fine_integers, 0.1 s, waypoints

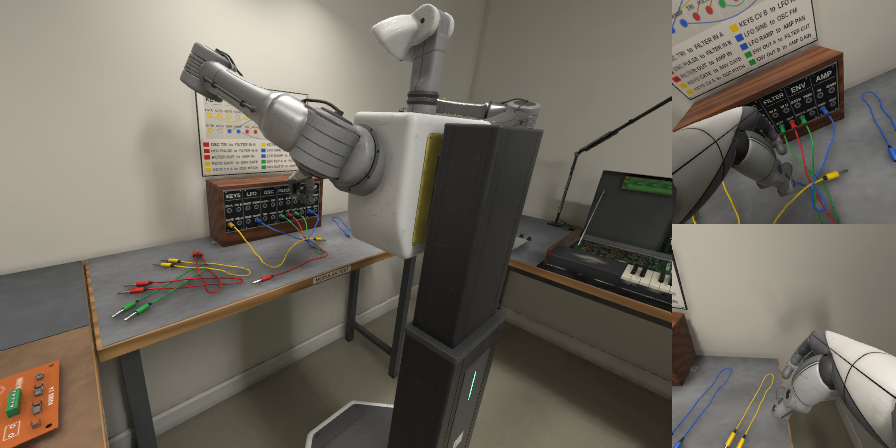R 503 -480 335, 12 23 -97, 88 -47 0, 5, tips 17 35 122, 18 67 124, 7 46 80, -11 43 71. L 502 -26 175, 1 -22 -98, -100 -7 0, 5, tips 17 -35 122, 19 -66 123, 7 -47 80, -11 -43 71. Base. Camera -348 585 451, 71 -63 -32, -65 -76 6
50251,-48006,33461,-25651,-15312,-3372,546,1712,3494,12195,1836,6673,12410,683,4648,7971,-1075,4332,7118,50220,-2634,17501,21772,-20374,2404,507,1718,-3548,12226,1881,-6618,12343,674,-4732,7988,-1069,-4306,7086,0,0,0

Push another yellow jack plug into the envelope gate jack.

50173,-48057,33347,-25673,-15257,-3374,553,1730,3506,12197,1829,6630,12403,724,4617,7945,-1038,4405,7040,50323,-4045,12501,21862,-20384,2412,483,1767,-3695,12221,1878,-6528,12333,675,-4728,8006,-1071,-4307,7047,1,-7,1
